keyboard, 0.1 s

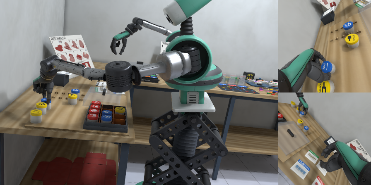R -97 254 1674, -1 100 0, -94 -1 -33, 16, tips 15 31 124, 24 62 125, 6 62 125, -10 40 66, -22 39 59. L -377 441 1211, 0 100 1, 54 1 -84, 29, tips 15 -17 124, 15 -77 126, 6 -43 74, -10 -40 66, -22 -39 60. Camera 1298, 4 28 96, 99 -13 0

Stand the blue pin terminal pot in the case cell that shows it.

L> x7 thumb 0 -3 0 index 0 3 0
